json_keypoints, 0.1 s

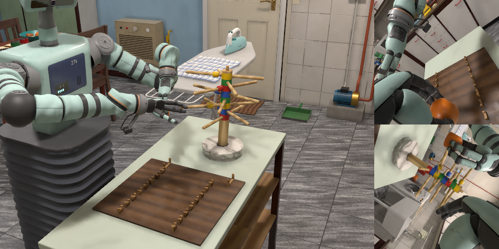R 554 -24 1124, 93 19 -31, -20 98 0, 81, tips 12 -10 103, 18 88 105, 3 90 105. L 422 104 1069, 0 0 -100, -44 90 0, 27, tips 13 -18 104, 18 -58 105, 3 -58 105. Base. Camera 1142 -1078 1657, -42 80 -42, 89 46 -2
{"right": {"points": [442.4, -46.5, 1160.7, 564.2, -73.2, 1123.7, 544.2, 25.4, 1123.4], "thumb": [12.5, -10.2, 103.1], "index": [18.2, 87.7, 104.7], "middle": [3.0, 89.6, 104.9]}, "left": {"points": [422.1, 103.9, 1189.4, 411.8, 125.0, 1069.3, 432.9, 82.5, 1069.4], "thumb": [12.5, -18.2, 104.3], "index": [18.2, -58.3, 105.1], "middle": [3.5, -58.1, 104.9]}, "base": [0.0, 0.0, 0.000]}

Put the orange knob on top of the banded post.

{"right": {"points": [442.4, -46.4, 1160.8, 564.3, -73.1, 1123.8, 544.3, 25.5, 1123.5], "thumb": [12.6, -10.3, 102.9], "index": [18.3, 89.6, 104.5], "middle": [3.0, 89.8, 104.9]}, "left": {"points": [441.1, 131.4, 1230.8, 433.3, 145.5, 1110.8, 449.3, 117.1, 1110.9], "thumb": [13.7, -33.1, 100.6], "index": [17.5, -48.7, 102.5], "middle": [3.7, -53.6, 103.4]}}
